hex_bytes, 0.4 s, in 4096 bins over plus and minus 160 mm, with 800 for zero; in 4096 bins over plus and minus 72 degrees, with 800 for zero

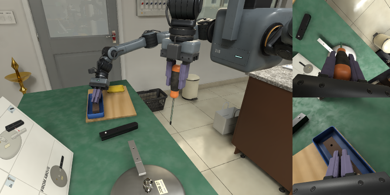R -272 445 836, -17 71 -68, -97 0 25, 8. L 88 202 495, -5 100 -2, 81 3 -59, 30. Base. Camera 499, 0 45 89, 100 0 0

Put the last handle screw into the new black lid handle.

8DC7DA747800800800FFF800800800800800800FF8800800800
